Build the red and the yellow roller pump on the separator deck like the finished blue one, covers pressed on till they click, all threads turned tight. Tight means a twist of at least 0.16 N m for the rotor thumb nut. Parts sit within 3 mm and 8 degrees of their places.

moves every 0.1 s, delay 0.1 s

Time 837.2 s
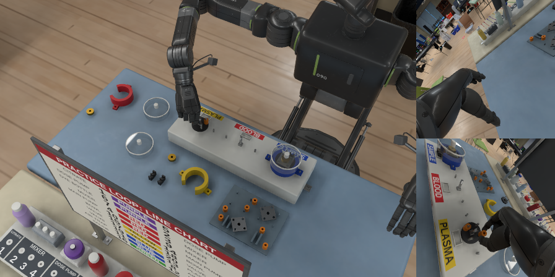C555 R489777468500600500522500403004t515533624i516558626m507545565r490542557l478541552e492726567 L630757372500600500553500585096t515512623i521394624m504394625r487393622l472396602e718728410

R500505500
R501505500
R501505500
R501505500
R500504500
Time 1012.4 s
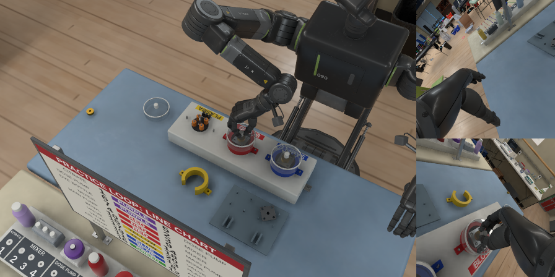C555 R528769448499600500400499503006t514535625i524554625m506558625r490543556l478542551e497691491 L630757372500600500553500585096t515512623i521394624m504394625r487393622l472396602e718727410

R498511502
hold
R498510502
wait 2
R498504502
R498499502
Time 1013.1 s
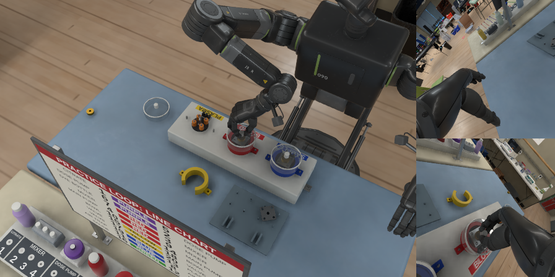C555 R528769448500600499400500503007t515535624i524554625m506558625r490543556l478542551e496692491 L630757372500600500553500585096t515512623i521394624m504394625r487393622l472396602e718727410

R498498502
R499499502
hold
hold
hold
Rt500507498i499498499m500497499
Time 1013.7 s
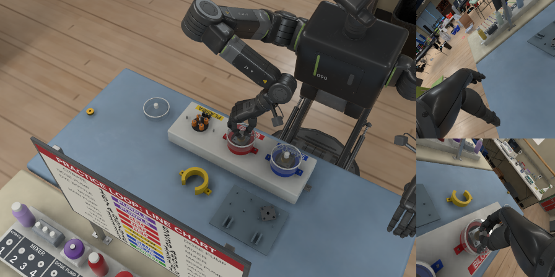C555 R528769448500600500400500503008t515534625i524555625m506558626r490543556l478542551e496691491 L630757372500600500553500585096t515512623i521394624m504394625r487393622l472396602e718727410

R499499502t501500500i500499500m500499500
Rt500499500i500501500m500501500
R499498502t500499500i500502500m500502500
Rt500498500i500503500m500503500
Rt500498500i500503500m500503500
R499499501t500496499i500507500m500505500r500498503l500498502
R499498501r500497504l500499503
R500497501t500499500r500498507l501498506
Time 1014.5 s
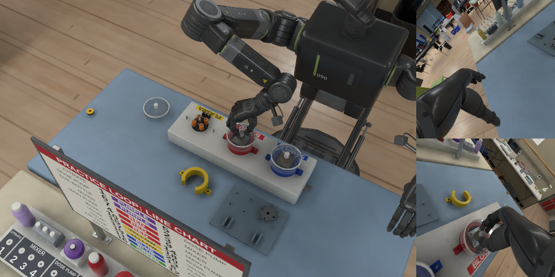C555 R528768448500600500400499503016t515530625i524559625m506562625r490543557l478542551e496691491 L630757372500600500553500585096t515512623i521394624m504394625r487393622l472396602e718727410

R500496501l500500504
Rr500499503l500500502
Rr500500502l500500502
Rr500500502
Rr500500502
Rr500500502l500500501
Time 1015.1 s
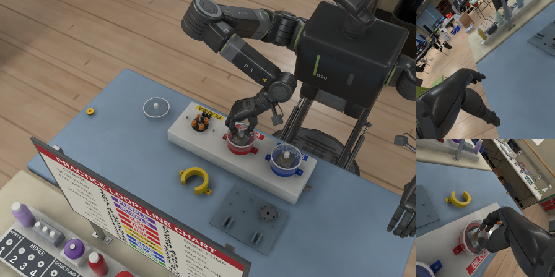C555 R528767448500600500400499503021t515529625i524564625m506565626r490540565l478540558e496691492 L630757372500600500553500585096t515512623i521394624m504394625r487393622l472396602e718727410

Rt499499500i499503501m500499499
Rt499491502i498513503m500492494
Rt499476502i496527502m499481477
Rt500466499i496535498m500480461l501499501
Rt501469497i493528496m500489459
Rt501480496m501497476
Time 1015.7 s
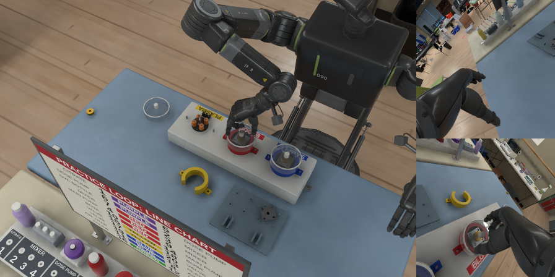C555 R528767448500600500400500503053t514502626i520596627m505543593r490540566l479539559e496691492 L630757372500600500553500585096t515512623i521394624m504394625r487393622l472396602e718727410

Rm501499491
Rt500497499m500500496
hold
hold
R504497490501499500500t500511502i500490502
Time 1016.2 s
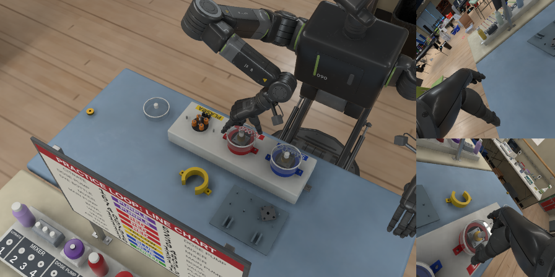C555 R528767448500600500400500503072t515488623i515605624m506543575r490540566l479539560e496691492 L630757372500600500553500585096t515512623i521394624m504394625r487393622l472396602e718727410

R508494478502498500500t500516501i500485501
R512493463503497499500t500515499i500485498
R515493452503496499500t500511493i500489491e525497466
R518496445504495499500t500510487i500489484e530501460
R519500443504495500500t501510490i500494494
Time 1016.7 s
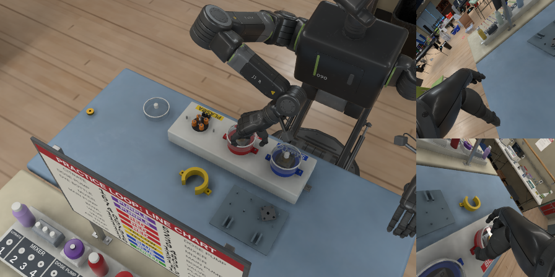C555 R533765431500600505400500499042t515507620i516585620m506543575r490540566l479539560e503690481 L630757372500600500553500585096t515512623i521394624m504394625r487393622l472396602e718727410

R518514446504496500500t500505499i500496499m500500498r500500498l500500499
R517528449503496500500t500502496i500499496m501500500r500500499l499500500
R515539453503496500500t500501496i500499498l500500499
R514543456503496500500t500504495i500498499m500500498r500500499l500500499
R512541461502496500500t500500498i500501499m500501500r500500501l501500500
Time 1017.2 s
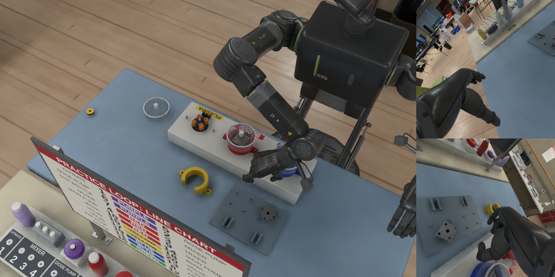C555 R542777404500599514400501491031t516515610i515579612m507543574r490540565l478539559e519700460 L630757372500600500553500585096t515512623i521394624m504394625r487393622l472396602e718727410

R511537466501497500500t499500501i500498498r500500501e524545477
R507530478501498500500t500498498i500501497e514543486
R503525490t500499500i500501500e506536493
R500513497t500503499i500498500m500500498r500500498l500500499e502519498
Rt500500499i500500499m500499500r499500500l500500501
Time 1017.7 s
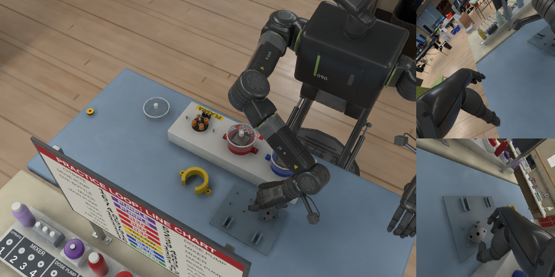C555 R546794392500598518401502488032t515515609i516579610m506544574r490540566l479539559e530720450 L630757372500600500553500585096t515512623i521394624m504394625r487393622l472396602e718727410

Rr500500501
Rr500500501l500500501
Ri500501499
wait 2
R501500500502499500500t500498502i500502503
R503500499506499501500e511512495
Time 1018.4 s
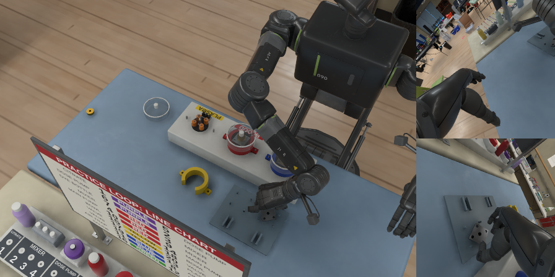C555 R546794392499599517401502488031t515515608i516579608m507543574r490540566l479539560e530722449 L630757372500600500553500585096t515512623i521394624m504394625r487393622l472396602e718727410

R504502499507498502500
R502503499505499501500t500499501e509515496
R500504500
R500505502e501511500
R500504502e501510500
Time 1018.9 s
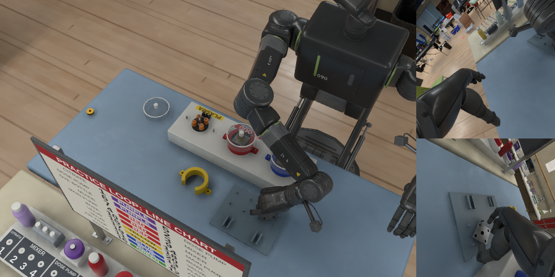C555 R548796391498597525401501486034t515513610i516581611m507543574r490540566l479539560e533728448 L630757372500600500553500585096t515512623i521394624m504394625r487393622l472396602e718727410

R500504501e501511500
R500505501e501510500
R499505501e501510500
Re501507500
R500501501
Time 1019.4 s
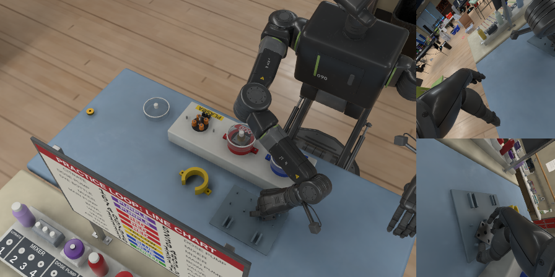C555 R548798391498597525401501486034t515513610i516581611m507543574r490540566l479539560e533733448 L630757372500600500553500585096t515512623i521394624m504394625r487393622l472396602e718727410

R500500501
hold
hold
Rt502505496i501495496
hold
hold
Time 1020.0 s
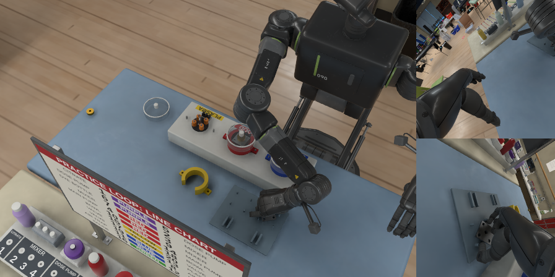C555 R548799391498597525401501486030t515515608i516578609m507543574r490540566l479539560e533733448 L630757372500600500553500585096t515512623i521394624m504394625r487393622l472396602e718727410

Rt501504499i500496500
Rt501505500i500495500
Ri500495500
Rt500501500i500499499
Rt500503499i501497498m500500498r500501498l500500498
Rt500505499i501495498m500500497r500500497l501500497
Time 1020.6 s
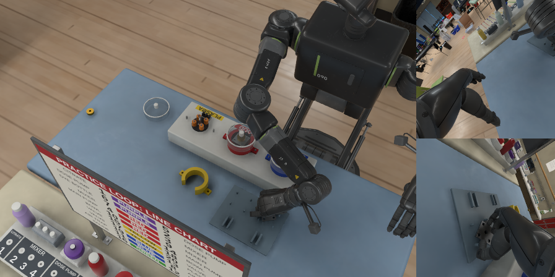C555 R548799391498597525401501486025t516519607i516574608m507543574r490540566l479539560e533733448 L630757372500600500553500585096t515512623i521394624m504394625r487393622l472396602e718727410

Rm500500497r500500497
Rm500500497r500500497l501501497
Rm500500497r500500497
Rm500500497r500500497l500500498
Rm500500497r500500497l500500498
hold
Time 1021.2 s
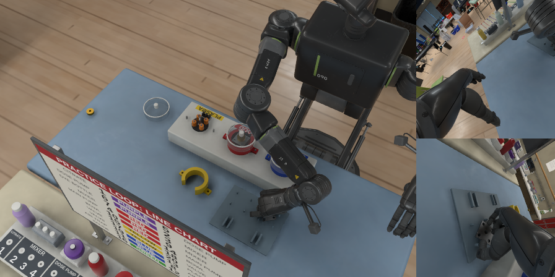C555 R548799391498597525401501486024t516519607i517574607m507543568r490540560l479540554e533733448 L630757372500600500553500585096t515512623i521394624m504394625r487393622l472396602e718727410

Rm500500497r500501497l500501498
R500495501
R499490503e498500500
R495483509499502501500t500506498m500501498r500501499l500501498
R489478517499504501500
R479472529497507500500e468472514
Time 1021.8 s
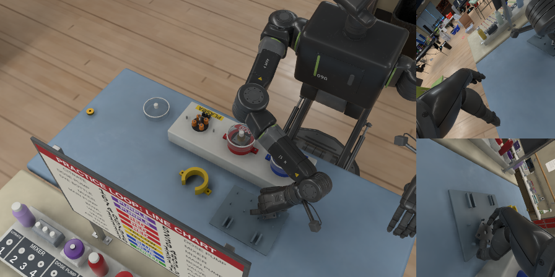C555 R547796392497597525401501487024t516519607i517573607m507544564r490541557l478541552e531733449 L630757372500600500553500585096t515512623i521394624m504394625r487393622l472396602e718727410

R472469540496510500500m500501499r499501499e461454522
R467466547496512500500e462442528
R467465550496512500500e466443534
R466465551496513500500e471443539
R466465551497513500500e475446543
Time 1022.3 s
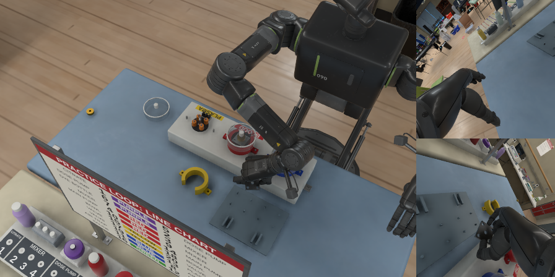C555 R533780411500598518400500503025t516520607i517574607m507545563r490542556l478541551e512711462 L630757372500600500553500585096t515512623i521394624m504394625r487393622l472396602e718727410

R465470552497513500500e474462547
R465475553496513500500e476468551
R463485556496514500500e476478554
R462491557496515501500e475489556
R462501557496515502500e473502557
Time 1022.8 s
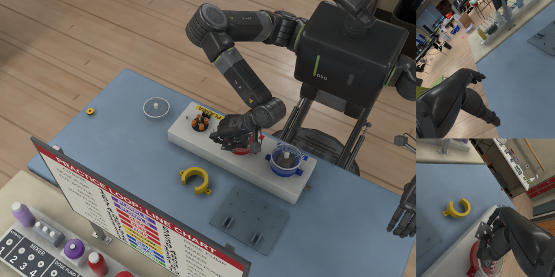C555 R516767438503600509404500526025t516520607i517574607m507545563r490542556l478541551e499691488 L630757372500600500553500585096t515512623i521394624m504394625r487393622l472396602e718727410

R462508556496514502500e476510557
R465513552497513502500e478518555
R469515546497512502500e482523550
R478515534498509502500
R486514522499506502500
